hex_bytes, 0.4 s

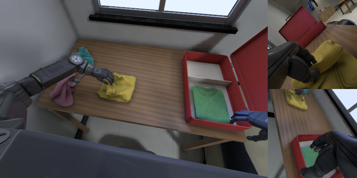R 371 419 96, -1 100 0, -50 0 87, 50, tips 12 8 104, 18 71 105, 3 70 105, -11 71 103, -23 73 92. L -141 561 387, 41 91 -7, -90 41 15, 11, tips 13 -28 104, 18 -52 105, 3 -52 105, -11 -52 102, -23 -53 92. Base. Head 10 58. Camera 611, 0 85 53, 100 0 0

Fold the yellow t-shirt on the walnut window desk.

8008008008008008005FA80080080080080080080080080080080080080080080080580C7F07067F4804B267FE82E7FD8007C47FF8007C37FE8007B97FD8007B8801800800800800800
